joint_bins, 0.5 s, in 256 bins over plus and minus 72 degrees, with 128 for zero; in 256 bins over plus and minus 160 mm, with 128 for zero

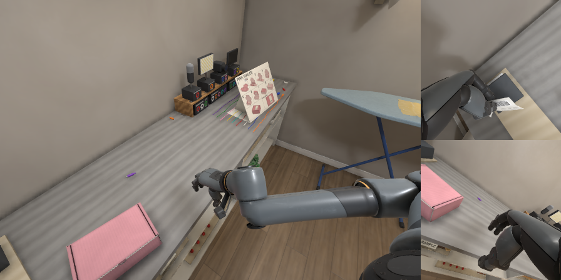R joints 30 75 -64 140 16 -51 64, 453 -110 953, 11 6 -99, 88 46 13, 63, tips 17 7 123, 27 87 124, 6 86 125, -16 87 121. L joints 50 80 -53 53 94 -88 21, 488 624 1004, -51 -41 -76, -60 -47 65, 0, tips 16 -38 123, 24 -48 124, 6 -48 123, -13 -48 121. Torso joints 711. Base. Camera 131 -24 1475, 73 -22 -65, -29 -96 0

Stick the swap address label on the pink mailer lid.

128 128 128 128 128 128 128 166 128 128 128 128 128 128 128 128 128 128 128 128 127 131 129 133 130 126 130 1 128 128 128 128 128 128 128 128 128 128 128 128 128 128 128 128
